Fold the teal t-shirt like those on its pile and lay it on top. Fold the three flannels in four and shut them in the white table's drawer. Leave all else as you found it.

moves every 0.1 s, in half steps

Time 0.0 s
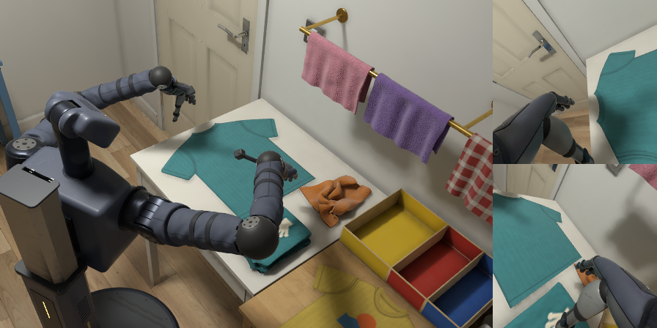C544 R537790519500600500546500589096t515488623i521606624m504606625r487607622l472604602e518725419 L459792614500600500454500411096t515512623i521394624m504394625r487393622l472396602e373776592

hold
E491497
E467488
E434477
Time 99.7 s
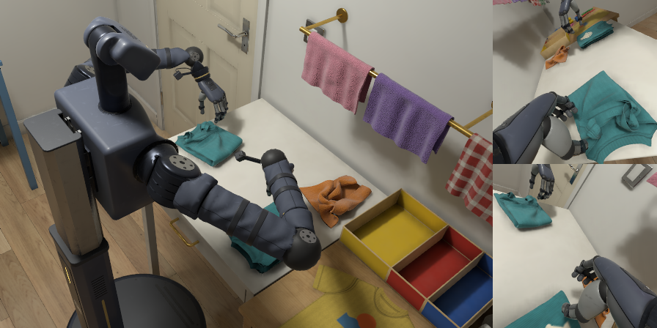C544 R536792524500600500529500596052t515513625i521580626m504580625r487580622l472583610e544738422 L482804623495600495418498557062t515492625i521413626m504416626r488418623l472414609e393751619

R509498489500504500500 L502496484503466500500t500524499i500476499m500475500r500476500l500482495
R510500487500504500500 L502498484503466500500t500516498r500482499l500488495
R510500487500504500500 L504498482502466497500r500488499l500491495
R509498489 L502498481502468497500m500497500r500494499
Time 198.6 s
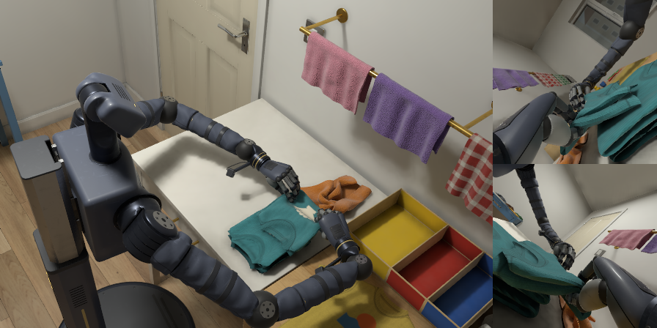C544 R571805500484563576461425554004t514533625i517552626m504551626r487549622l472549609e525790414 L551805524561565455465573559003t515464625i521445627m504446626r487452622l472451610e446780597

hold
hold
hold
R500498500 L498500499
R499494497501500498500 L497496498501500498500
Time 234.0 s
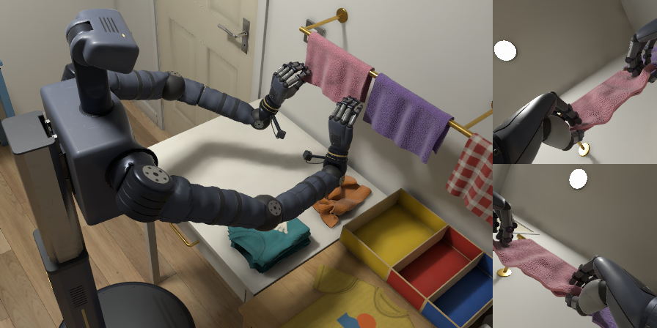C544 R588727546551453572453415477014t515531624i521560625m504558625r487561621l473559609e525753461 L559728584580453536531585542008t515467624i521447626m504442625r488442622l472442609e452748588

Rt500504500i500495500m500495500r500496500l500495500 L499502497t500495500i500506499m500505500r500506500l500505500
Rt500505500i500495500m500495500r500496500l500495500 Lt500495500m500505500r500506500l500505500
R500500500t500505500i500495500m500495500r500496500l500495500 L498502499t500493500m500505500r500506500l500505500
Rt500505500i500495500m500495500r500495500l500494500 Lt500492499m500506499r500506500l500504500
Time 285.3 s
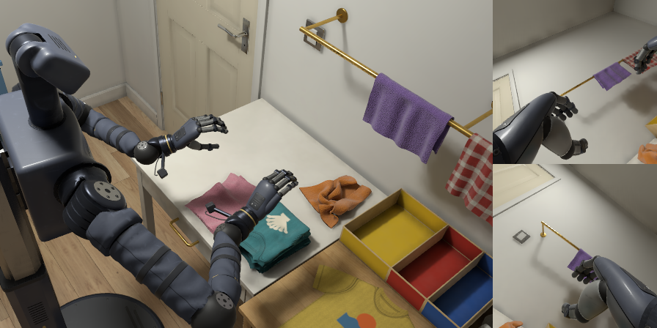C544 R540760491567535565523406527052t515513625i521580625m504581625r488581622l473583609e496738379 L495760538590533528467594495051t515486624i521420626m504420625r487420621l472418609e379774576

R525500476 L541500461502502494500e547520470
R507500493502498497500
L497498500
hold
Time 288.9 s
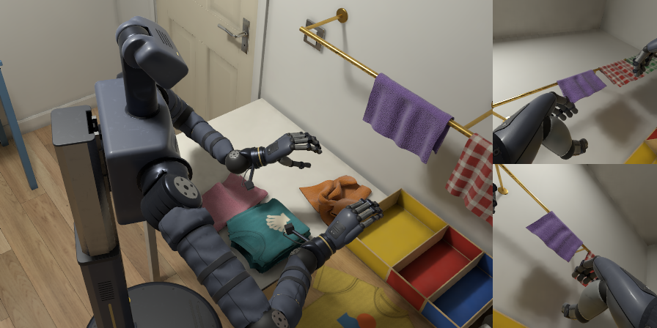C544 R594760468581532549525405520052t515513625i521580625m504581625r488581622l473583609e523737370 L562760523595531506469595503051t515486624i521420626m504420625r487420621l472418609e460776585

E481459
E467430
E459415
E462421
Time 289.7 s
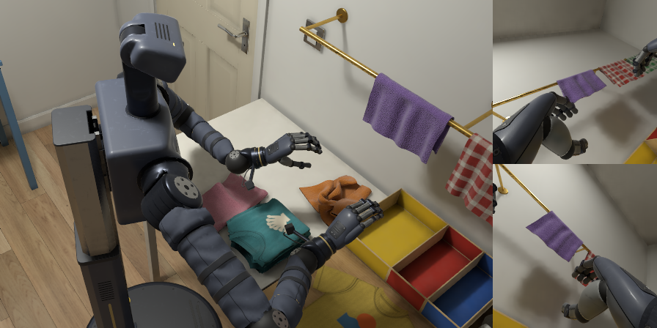C544 R594760468581532549525405520052t515513625i521580625m504581625r488581622l473583609e523737370 L562760523595531506469595503051t515486624i521420626m504420625r487420621l472418609e460776585

hold
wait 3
Re490514498
Re480528496
Re476534495
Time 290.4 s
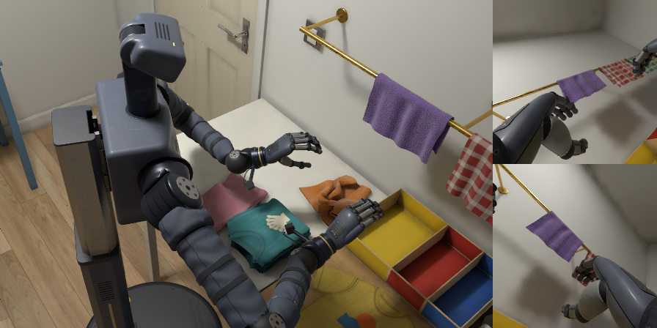C544 R594760468581532549525405521052t515513625i521580625m504581625r488581622l473583609e521740370 L562760523595531506469595503051t515486624i521420626m504420625r487420621l472418609e460776585

Re476534497
Re476534499
Re473536501
Re473538503
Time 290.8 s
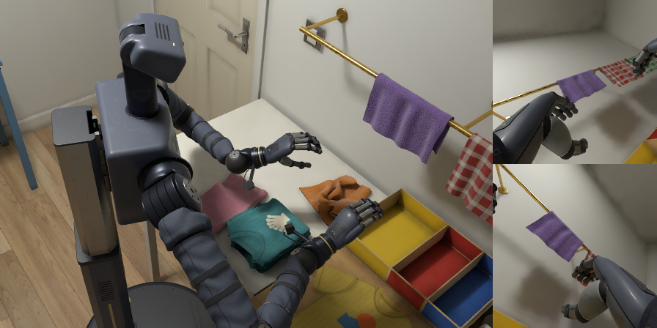C544 R594760468581532549525405521052t515513625i521580625m504581625r488581622l473583609e515747369 L562760523595531506469595503051t515486624i521420626m504420625r487420621l472418609e460776585

Re473540505
Re470542506
Re467544510
Re467546514
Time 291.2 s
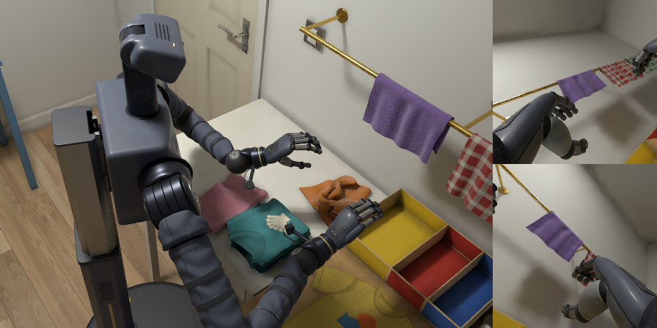C544 R594760468581532549525405521052t515513625i521580625m504581625r488581622l473583609e509756371 L562760523595531506469595503051t515486624i521420626m504420625r487420621l472418609e460777585

Re464548517
Re463550523
Re462552527
Re461552533
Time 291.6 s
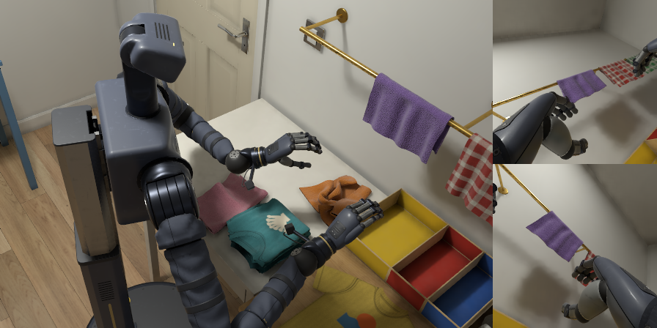C544 R594760468581532549525405521052t515513625i521580625m504581625r488581622l473583609e501767375 L562760523595531506469595503051t515486624i521420626m504420625r487420621l472418609e460777585

Re460552537
R502498502e465550544 L502498500
R521488516e494542552 L517492505502498498500
R543476531502498500500e530528555 L538482512505494495500
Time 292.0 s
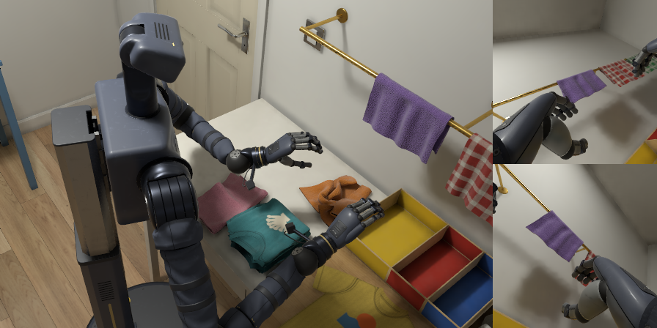C544 R594760468581532549525405521052t515513625i521580625m504581625r488581622l473583609e495777385 L563759523595531506469595503051t515486624i521420626m504420625r487420621l472418609e461776585

R553470541504498501500e552510547 L548478513505492495500
R551472541 L551478512505492495500
R548472536502498500500 L545478511505492495500
R544472533502498500500 L539476510507494495500
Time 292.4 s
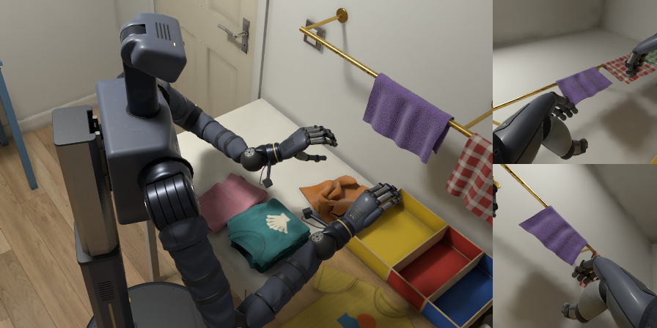C544 R606754477580531551525405519052t515513625i521580625m504581625r488581622l473583609e507778394 L573755526596527512472596505051t515486624i521420626m504420625r487420621l472418609e469775582

R541472532502498502500 L539478510507494495500
R539474532504498503500 L539480510505492495500
R535476527 L537480509505492493500
R532478525502498500500 L533480508505492493500e530488492
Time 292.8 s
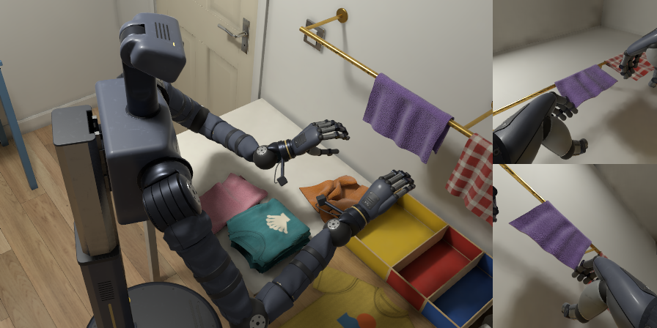C544 R615747485579531553526405517052t515513625i521580625m504581625r488581622l473583609e517774399 L583749528596522520476597509051t515486624i521420626m504420625r487420621l472418609e475774579

R528476522502498500500 L531480508505492495500
R522476521504496499500 L527482505505494495500
R514468523508494491500 L524486505508494489500
R514482513508498489500 L518490503511496484500
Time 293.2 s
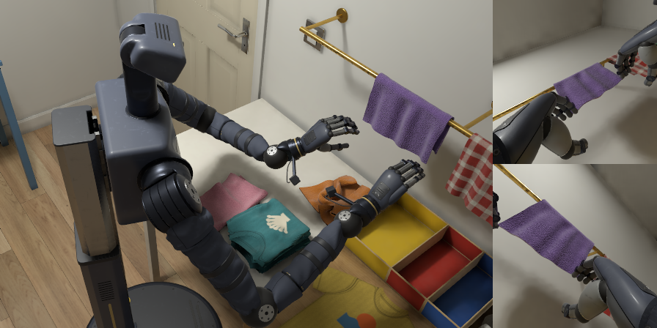C544 R620741489578527556523404515052t515513625i521580625m504581625r488581622l473583609e521775409 L589745530595515526481597512051t515486624i521420626m504420625r487420621l472418609e480772577

R515500505506500491500 L514492503512498482500
R514506503509500487500 L517492505514498480500
R511496508514498480500 L522492504517496475500
R513490509517496477500e497488597 L524490503518496471500
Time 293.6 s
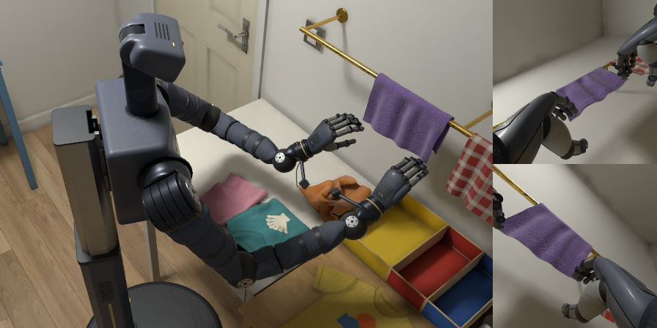C544 R623740491579515559513401508052t515513625i521580625m504581625r488581622l473583609e512784442 L593743531596497529497597523051t515486624i521420626m504420625r487420621l472418609e484770576

R515488509517496477500e512478562 L524490501520496471500
R515488509517496477500e521476541 L522488502520496471500
R513488509517496477500e525476529 L518488501520496471500
R511488508516496479500e528474524 L516490503520496471500
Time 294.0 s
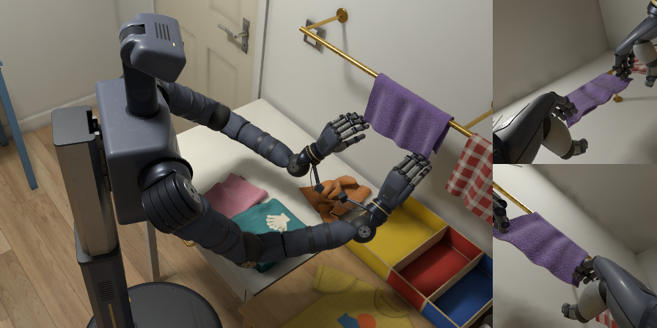C544 R626738493578496562497400497052t515513625i521580625m504581625r488581622l473583609e516779452 L597740531592475529514592535051t515486624i521420626m504420625r487420621l472418609e492765573

R511488506514496478500 L515490505518496471500
R509488506514498478500 L511488506512496480500
R509490508516498479500 L509486506506498491500
R506488509516500479500e540462506 L505486505
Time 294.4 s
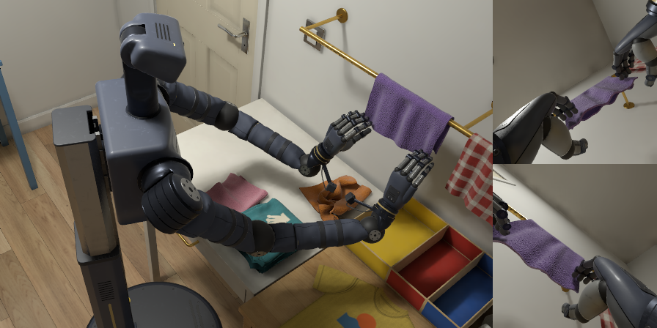C544 R628734495574473562479404483052t515513625i521580625m504581625r488581622l473583609e523772457 L600736533585455527529584546051t515486624i521420626m504420625r487420621l472418609e497761570

R507488507516500479500e544460496 L505486505
R507490503516500481500e549454491 L504486503
R506488503516500481500e553442492 L504484503
R504486501511500486500e540452492 L502484502
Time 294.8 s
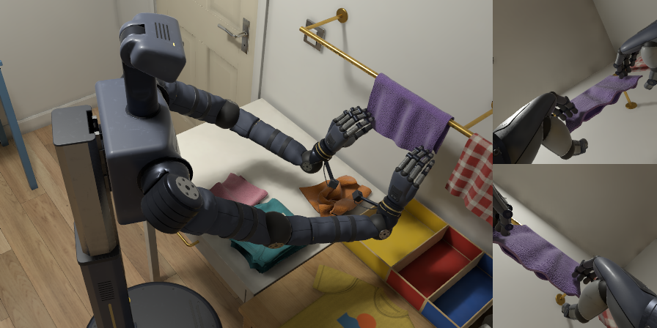C544 R629731496569454557465411471052t515513625i521580625m504581625r488581622l473583609e533761455 L601733533585455527529584546051t515486624i521420626m504420625r487420621l472418609e498760570

R502484500e515482495 L500482502
R500482500e498504498 L498480500
R498480500500500500500e494510497 L498480500
R498480500e494510497 L498480500
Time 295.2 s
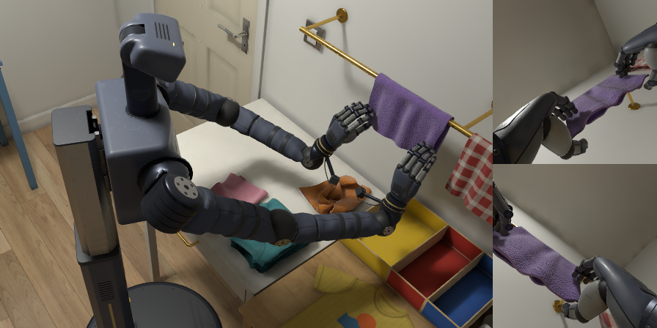C544 R629727496567452556462413469052t515513625i521580625m504581625r488581622l473583609e535760455 L601729534585455527529584546051t515486624i521420626m504420625r487420621l472418609e498759572

R498480500e494510497 L498478500
R498484500e496506497 L500484500
R498492500
hold
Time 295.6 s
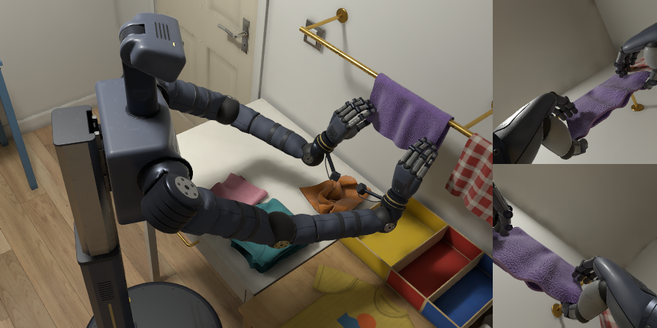C544 R629724496567452556462413470052t515513625i521580625m504581625r488581622l473583609e534761454 L601726534585455527529584546051t515486624i521420626m504420625r487420621l472418609e498758573

L498500498
hold
L500500500
Rt500502500i500498500m500498500r500498500l500498500 Lt500497500i500502500m500502500r500502500l500501500
Rt500505500i500495500m500495500r500495500l500494500 Lt500494500i500505500m500505500r500505500l500504500
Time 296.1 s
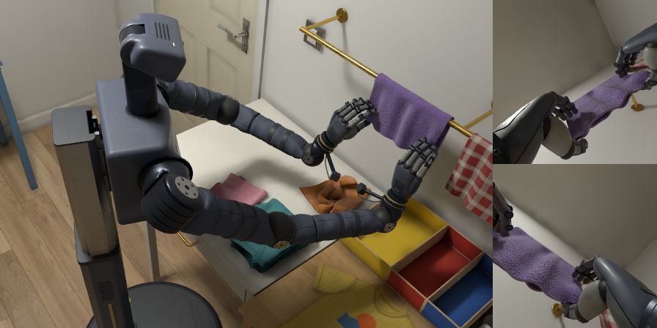C544 R629724496567452556462412470052t515513625i521580625m504580625r488581622l473582609e534761454 L601726533585455527529584546050t515486624i521420626m504420625r487420621l472418609e498758573

Rr500495500
Rt500505500i500495500m500495500r500494500l500494500 Lt500496500i500505500m500505500r500505500l500504500
Rt500504500i500495500m500495500r500494500l500494500 Lt500496500i500506500m500505500r500505500l500504500
Rt500504500i500495500m500495500r500494499l500494500 Li500506500m500505500r500505500l500505500
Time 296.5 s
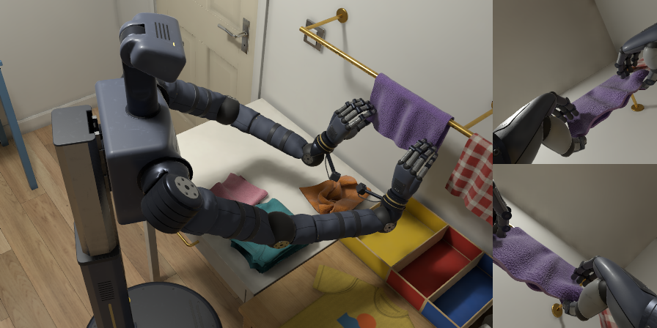C544 R629724496567452556462412469041t515519625i521574625m504574625r488574622l472575609e534761454 L601726533585455527529584546039t515480624i521426626m504426625r487426622l472422609e498758573

Rt500504500i500495500m500495500r500494499l500495500 Lt500496500i500506500m500505500r500505500l500505500
Rt500505500i500495500m500495500r500495500l500495500 Lt500496500i500506500m500505500r500505500l500505500
Rt500505500i500495500m500495500r500496500l500495500 Lt500496500i500506500m500505500r500505500l500505500
Rt500505500i500495500m500495500r500496500l500495500 Lt500496500i500506500m500505500r500505500l501505500
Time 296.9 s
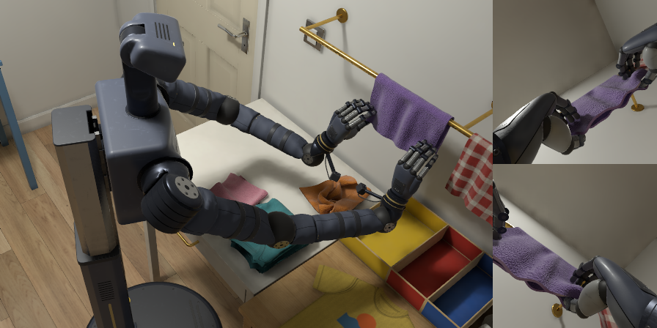C544 R629724496567452556462413469027t515525625i521567625m504567625r488567622l472568609e534761454 L601726533585455527529584546026t515475624i521435626m504433625r487433622l472430609e498758573

Rt500505500i500495500m500495500r500495500l500495500 Lt500496500i500506500m500505500r500505500l501505500
Rt500505500i500495500m500495500r500495500l500495500 Lt500495500i500506500m500505500r500505500l500505500
Rt500505500i500495500m500495500r500495500l500495500 Lt500495500i500506500m500505500r500505500l500505500
Rt500505500i500495500m500495500r500495500l500495500 Lt500495500i500506500m500505500r500505500l500505500
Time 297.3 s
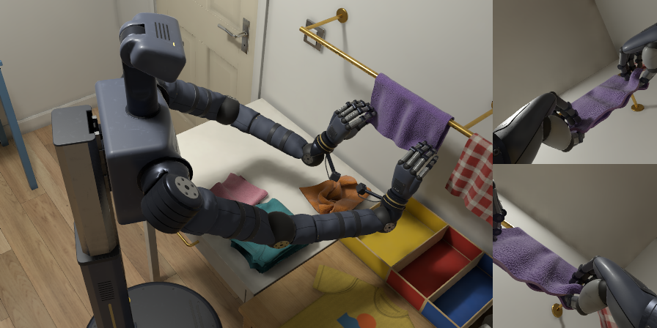C544 R629724496567452556462412469015t515531625i521560625m504561625r488561622l472561609e534761454 L601726533585455527529584546013t515470624i521443626m504440625r487440622l472436609e498758573

Rt500505500i500495500m500495500r500495500l500495500 Lt500495500i500507500m500505500r500505500l500506500
Rt500506500i500494500m500495500r500495500l500495500 Lt500495500i500507499m500505500r500505500l500506500
Rt500506500i500494500m500495500r500495500l501495500 Lt500495500i500507498m500505500r500505500l500506500
Rt499506500i500494500m500495500r500495500l501495500 Lt500495500m500505500r500505500l500506500
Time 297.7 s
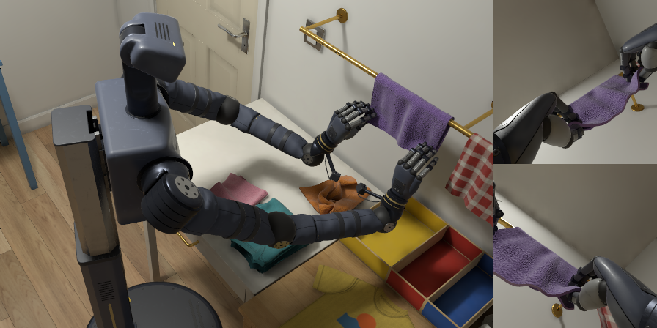C544 R629724496567452556462412469003t516537625i521554626m504555626r488554622l472555609e534761454 L601726533585455527529584546003t515465625i521449626m504446626r487446622l472444610e498758573

Rt499506500i500493499m500494500r500495500l500495500 Lt500493500m500506500r500505500l500506500
Rt499509499i500493498m500494499r500495500l500496500 Lt500494499m500506499r500505500l500505500
Rt500508498i500495498m500498499r500496500 Lt500490497i500506498m500503498r500504500
Rt501517494i499491496m501496497 Lt501480493i499511496m500506497
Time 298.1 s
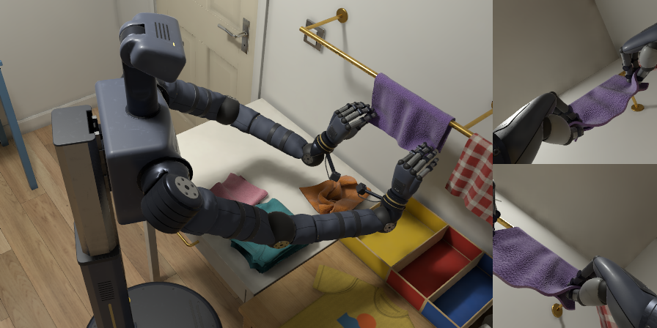C544 R629724496567452556462412469000t515537626i522552626m504551626r488549622l472550609e534761454 L601726533585455527529584546000t515464626i521449626m504449627r487451622l472450610e498758573

Rt502526490i498486494m501493496 Lt502472489i498516494m501508496
Rt502530487i498485493m501492496 Lm501508496
hold
Lt502471488i498515494m501508496
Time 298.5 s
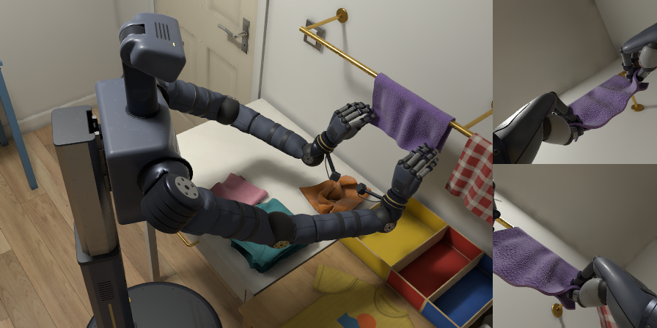C544 R629724496567452556462412469000t515537626i520550625m505550625r488547622l472549609e534761454 L601726533585455527529584546000t516464626i522451625m504450626r487453622l472451610e498758573

hold
Rt503530488
hold
hold
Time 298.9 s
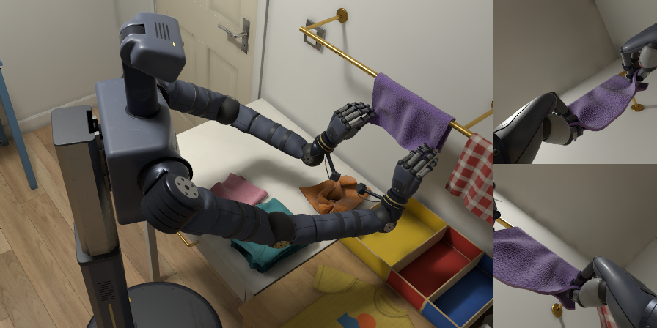C544 R629724496567452556462412469000t515537626i520550625m505549625r488547622l472549609e534761454 L601726533585455527529584546000t515463625i518450625m505450626r487453622l472451610e498758573

hold
R500502500e502502492 L498500500
R498504500e502502488 L498502500
R498504498e502504490 L498504498
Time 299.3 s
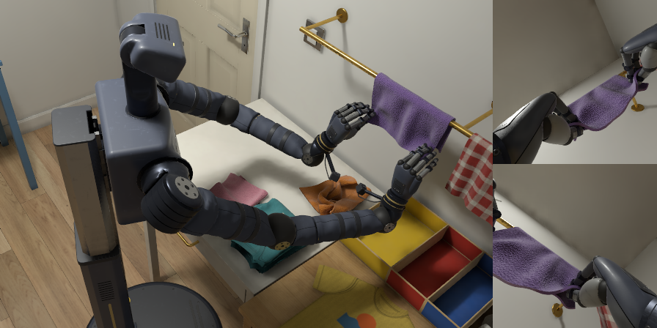C544 R629724496567452556462412469000t515537626i520550625m505549625r488547622l472549609e534761453 L600726533585455527529584546000t515463625i518450625m505450626r487453622l472451610e498758573

R498502498e501502494 L498504498
R498502498e501504494 L496504497
R498504500e499502494
R498504500e499502494 L498504500
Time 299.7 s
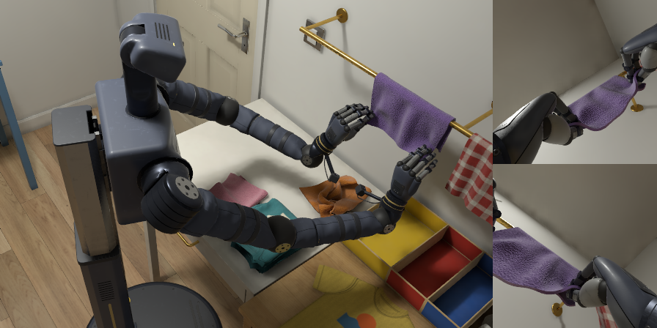C544 R629725495568452556462412470000t515537626i520550625m505549625r488547622l472549609e534762451 L600727533585455527529584546000t515463625i518450625m505450626r487453622l472451610e497759572

R498502500 L498504500
R498502498
L498500498
hold
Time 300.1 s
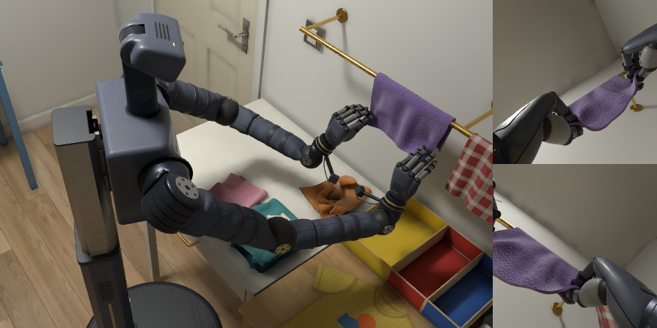C544 R628725495567452556462412470000t515537626i520550625m505549625r488547622l472549609e534762451 L600728533585455527529584546000t515463625i518450625m505450626r487453622l472451610e497759572

hold
hold
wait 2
R495498495494500509500 L493496495494500509500
R488494489487500516500 L486492489486500518500
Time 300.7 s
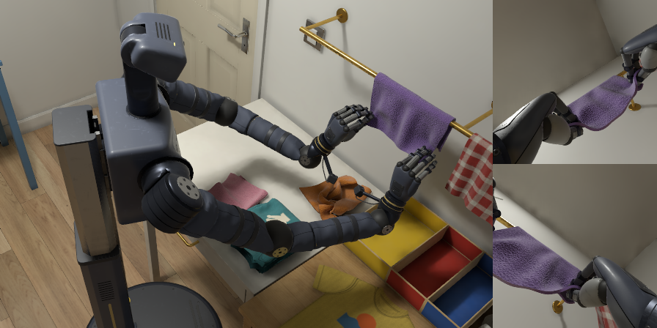C544 R628726495570457557467410472000t515537626i520550625m505549625r488547622l472549609e532765450 L599728532587460529525586544000t515463625i518450625m505450626r487453622l472451610e496760573

R481492484484500519500 L478490486484500519500
R481492484484500519500 L476490485484500519500
R484494487484500519500 L480490488484500521500
R486494489486500520500 L484492489484500521500
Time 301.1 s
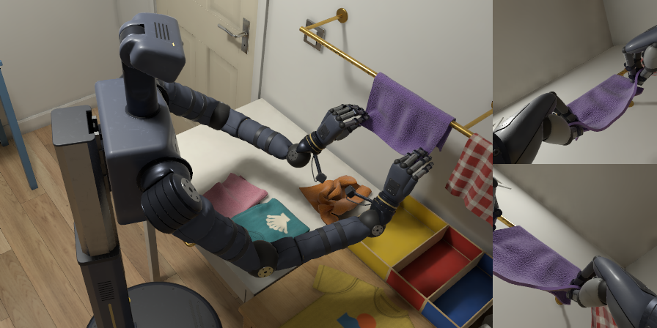C544 R625724492574472561478404483000t515537626i520550625m505549625r488547622l472549609e524775441 L595726529591476532513593534000t515463625i518450625m505451626r487453622l472451610e491765573

R484494487486500520500 L482492486484500519500
R483494484484500519500 L480490486484500519500
R483494484484500521500 L480490486482500521500
R485494485484500521500 L480492486482500521500
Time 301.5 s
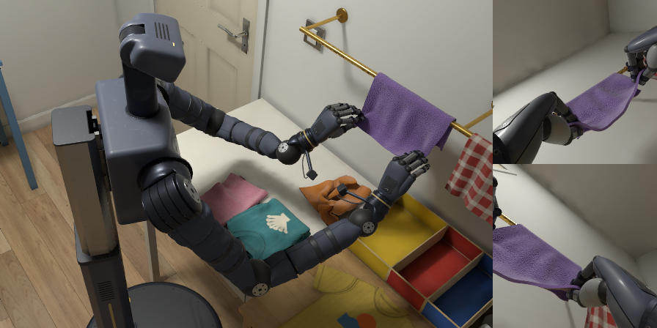C544 R621724489577494563496400496000t515537626i520550625m505549625r488547622l472549609e520779430 L591725526594497534496598519000t514464626i518450625m505451626r487453622l472451610e488770570

R484494487482500521500 L482492486482500521500
R484494487482498521500 L484490487484500521500e502510480
R485494485484500521500 L482492486484500521500e504506480
R485492485484500521500 L480490486482500521500e507506477
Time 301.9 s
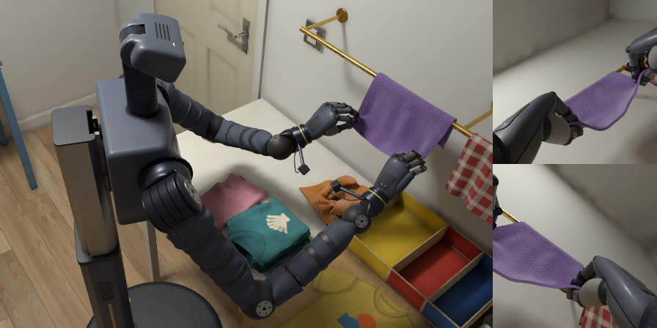C544 R618723486576514563512401509000t515537626i520550625m505549625r488547622l472549609e522775412 L587724523593517533480598507000t514464626i518450625m505451626r487453622l472451610e488772566

R482494486482500521500 L480492488482498521500e509504473
R482494486482500521500 L482492486484498521500
R482494486482498521500m500494497 L482492486484500521500
R484494487484498521500 L484492489484500519500
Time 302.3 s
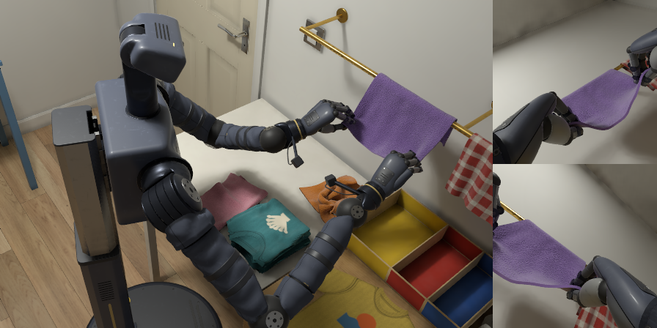C544 R614723482572534560527406522000t515537626i520550625m504549625r488547622l472549609e526761393 L583723520589535530465593494000t514464626i518450625m505451625r487453622l472451610e490773560

R490498490489500514500 L489496492489500512500
hold
hold
hold
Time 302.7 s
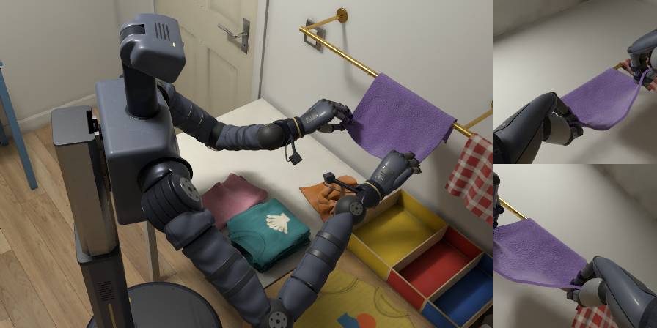C544 R613723481571539559531408525000t514537626i520550625m504549625r488547622l472549609e528755387 L582723520587539529462592491000t514464626i518450625m505451625r487453622l472451610e491773557

hold
hold
hold
B493500500
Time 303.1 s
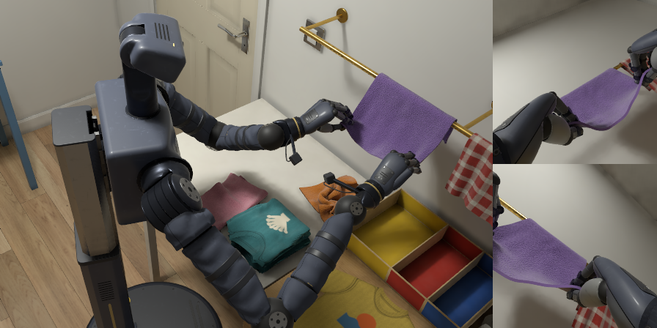C544 R613723481571539559531408525000t514537626i520550625m504549625r488547622l472549609e528755387 L582723519587539529462592491000t514464626i518450625m505451625r487453622l472451610e491773557

B480500500
L494496499500500500500 B466500500
B455500500
B446500500
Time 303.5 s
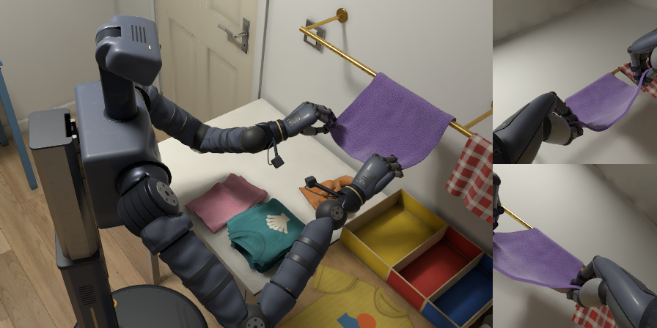C544 R602724478571539559531408525000t514537626i520550625m504549625r488547622l472549609e515755383 L570723516587540529461592491000t514464626i518450625m505451625r487453622l472451610e479773554

B440500500
B439500500
B442500500
B447500500
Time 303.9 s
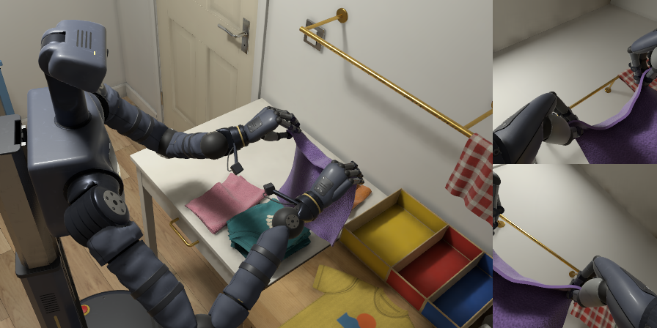C544 R573723469571539559530408525000t514537626i520550625m504549625r488547622l472549609e491755375 L542723507587539529462592491000t514464626i518450625m505451625r487453622l472451610e454773546

R502500500 B456500500
B468500500
B482500499
L509506504 B494500503
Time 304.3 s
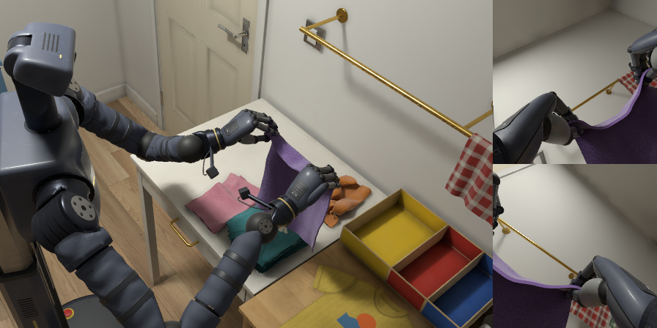C544 R561722465571539559530408525000t514537626i520550625m504549625r488547622l472549609e477755371 L530722503587539529462592491000t514464626i518450625m505451626r487453622l472451610e440773542

B500500515
B501500533
R499500506 L497500505 B501500550
R494496507 L492496506 B500500560
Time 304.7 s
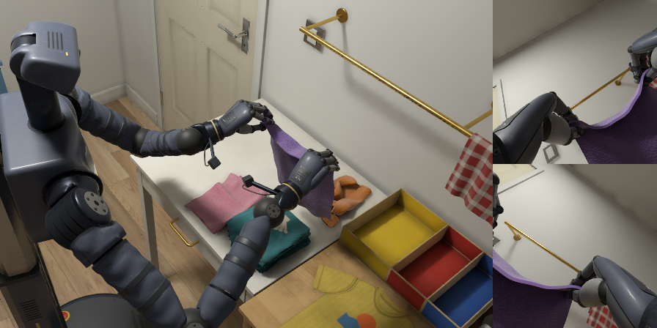C544 R561723485564539566528408528000t515537626i520550625m504549625r488547622l472549609e484755379 L526723520583539539463592487000t514464626i518450625m505451626r487453622l472451610e433773546

R496498507 B500500564
L499500502 B500500563
R501500498 B500500556
B500500542
